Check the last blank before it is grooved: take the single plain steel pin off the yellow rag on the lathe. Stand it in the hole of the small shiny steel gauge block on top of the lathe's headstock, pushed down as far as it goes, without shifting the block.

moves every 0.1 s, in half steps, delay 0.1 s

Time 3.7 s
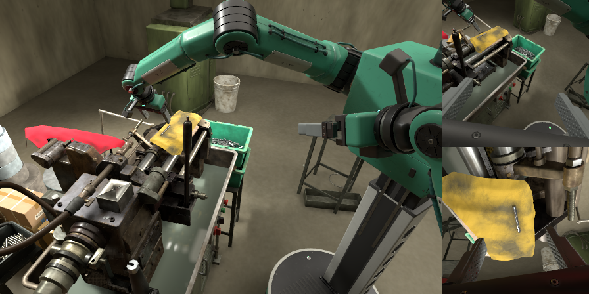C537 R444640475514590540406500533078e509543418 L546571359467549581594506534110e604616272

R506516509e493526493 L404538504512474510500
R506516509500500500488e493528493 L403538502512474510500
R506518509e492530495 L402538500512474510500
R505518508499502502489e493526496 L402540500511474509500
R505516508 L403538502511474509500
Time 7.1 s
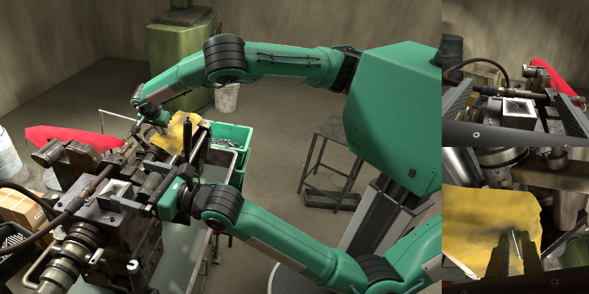C537 R446658481514591540406500533016e505559417 L451610361406504534535500594110e587643323

R503498499500500500492
R503498499500500500492
hold
L504498501
hold
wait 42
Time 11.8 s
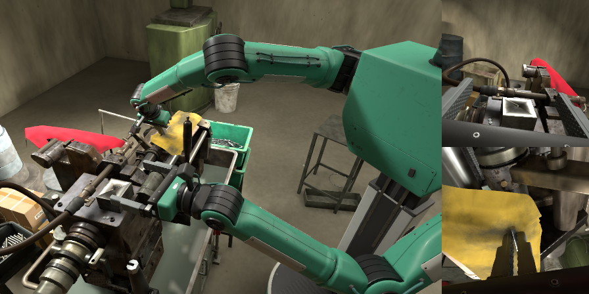C537 R446658481514591540406500533006e505559417 L451610361406504534534500594110e587644323

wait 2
R504496501
R504490501
R503482499
R503468499
R503458499
R503458499
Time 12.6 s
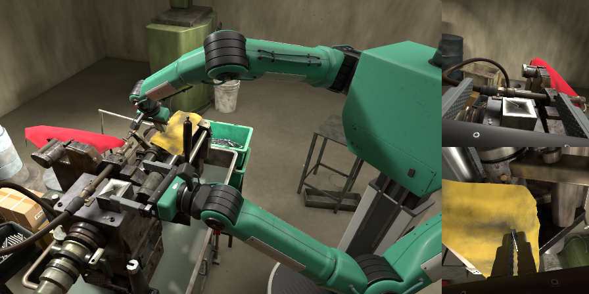C537 R446653481514591540406500533006e506555416 L451610361406504534535500594110e587644323

R504466498
R504478498
hold
hold
hold
hold
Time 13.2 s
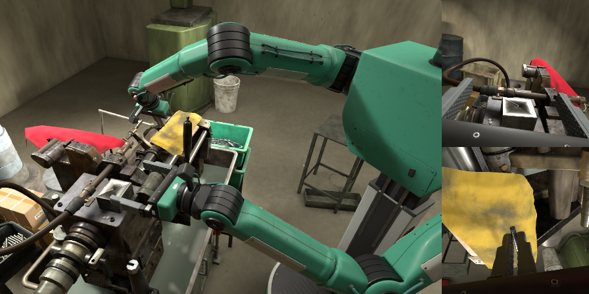C537 R446649481514591540406500533006e507552416 L451610361406504534535500594110e587644323

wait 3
R504496498
R504490498e497500501 Le500492500
R503484499e496494502 Le503486499
R503478499e496488502 L504498501e504480498
R503472499e497482501 Le505478496
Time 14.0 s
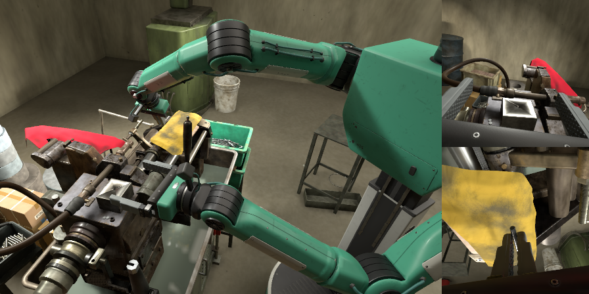C537 R446645481514591540406500533006e507549416 L451610361406504534534500594110e588642323

R504466498e497476501 Le506472494
R504462498e497472501 L504500498e506468494
R503458499e496470502 Le507464493
R504458501e496468502 Le505462492
R504456501e496466502 L504498501e505460492
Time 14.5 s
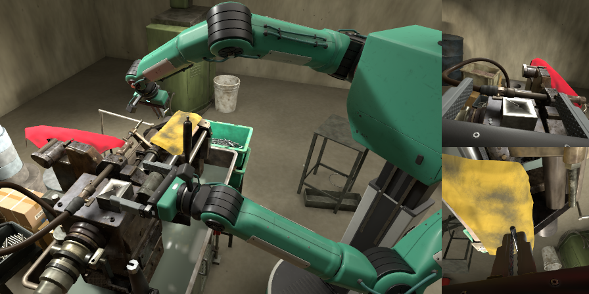C537 R446636481514591540406500533006e507539416 L451610361406504534534500594110e590634322

R503456499e497468501 Le504460491
R503458499e497470501 Le502460489
R504462498e497472501 Le502462489
R504466498e496474502 Le499464490
R503470499e496480502 Le498466489
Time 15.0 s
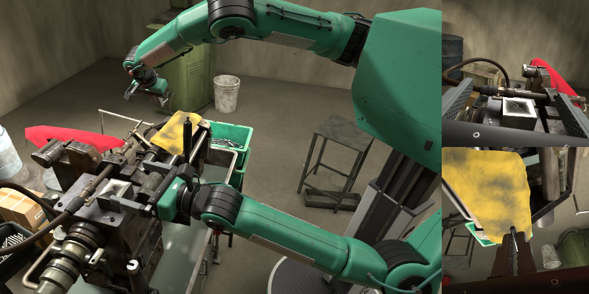C537 R446625481514591540406500533006e507529416 L451610361406504534534500594110e592625321

R504474501e497486501 L504494501e497472491
R504482501e497492501 Le495478492
R503488499
hold
hold
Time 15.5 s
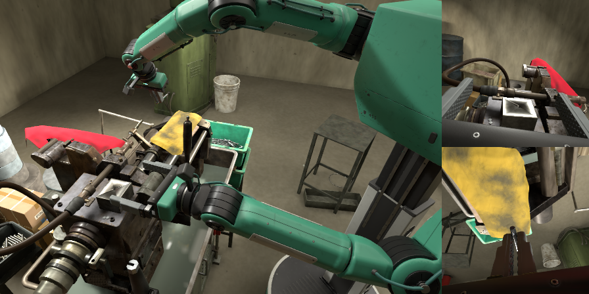C537 R446622481514591540406500533006e507526416 L451610361406504534534500594110e593622320

hold
R504480483491498499500
R504466464479498499500
R503456444471496498500
R503454430466494497500e508464510
R500458416463494498500e509482494
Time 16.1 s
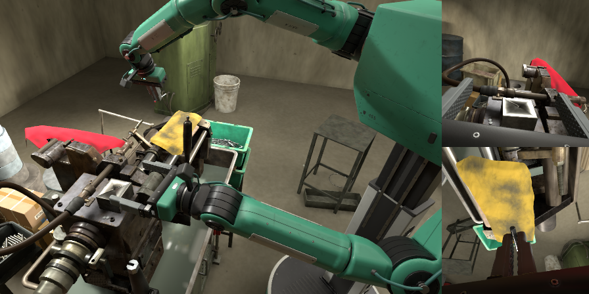C537 R446616472515596525405507530006e509516419 L451610361406504534535500594110e593622320

R498464411463494498500e507492490 L504498498
R498470411461492498500e505498492
R497472412461492501500e503500492
R498474411461494501500e503506488
R500474409461494501500e502506489
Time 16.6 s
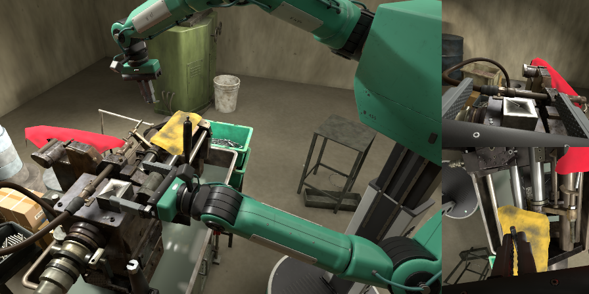C537 R444607449516598491403517519006e512513415 L451610361406504534534500594110e593622320

R500478409463494502500e500508493
R498480408462494504500e499512490
R498482408461494505500e498520484
R497482410461494505500e498526482
R497484410462494507500e496522488
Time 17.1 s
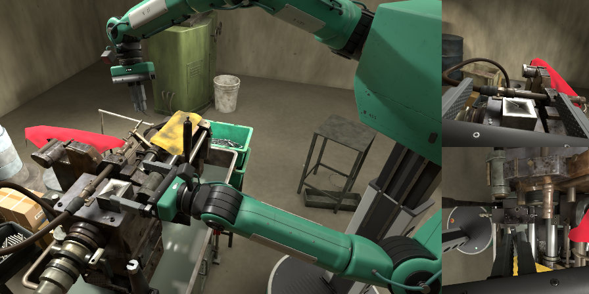C537 R443602424514590458402519506006e513515411 L451610361406504534534500594110e593622320

R495486409462494507500e495524490
R494486410462496507500e495526490
R494490410461496508500e493534488
R494492410463498509500e497532486
R493494412463498509500e494538487
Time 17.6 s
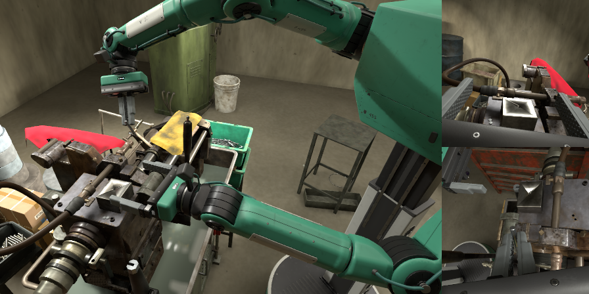C537 R441600399512570430401513495006e513521407 L451610361406504534534500594110e593622320

R491498411462498511500e492546487
R491506415464498512500e492552487
R492514428469500511500e492556487
R493522441476500508500e492564487
R497532457485500505500e493558493
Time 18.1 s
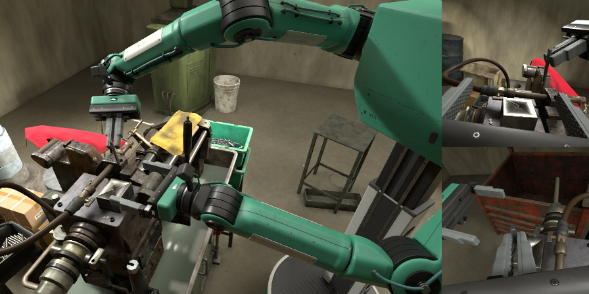C537 R438602377508546412400501491006e512533402 L451610361406504534534500594110e593622320

R501536477
R503528492
R503514499
R504504501
hold
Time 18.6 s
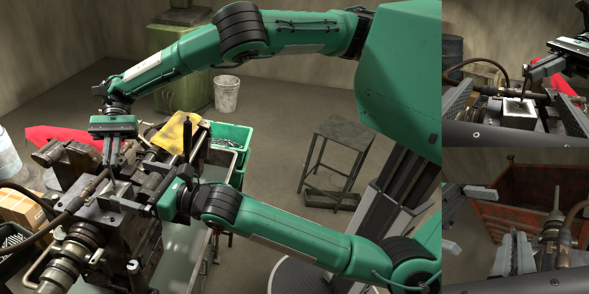C537 R437609373508542410400500491006e511539402 L451610361406504534534500594110e593622320

R504498498
hold
R503500499
R501506498
R499512497503500499500e496530499
